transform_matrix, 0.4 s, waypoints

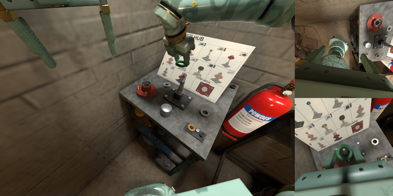R 570 -241 220, 23 -49 -84, -91 -41 -1, 49. L 406 82 344, 1 -1 -100, 30 -95 1, 110. Base. Camera 178 -14 431, 67 -12 -73, -17 -98 0
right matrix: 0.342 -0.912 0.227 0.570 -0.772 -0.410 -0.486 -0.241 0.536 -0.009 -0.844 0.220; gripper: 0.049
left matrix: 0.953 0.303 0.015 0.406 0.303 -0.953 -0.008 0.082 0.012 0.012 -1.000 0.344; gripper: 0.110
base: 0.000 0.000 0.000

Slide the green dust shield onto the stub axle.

right matrix: 0.188 -0.975 0.120 0.539 -0.819 -0.223 -0.529 -0.260 0.542 0.001 -0.840 0.207; gripper: 0.039
left matrix: 0.953 0.303 0.015 0.406 0.303 -0.953 -0.007 0.082 0.012 0.012 -1.000 0.344
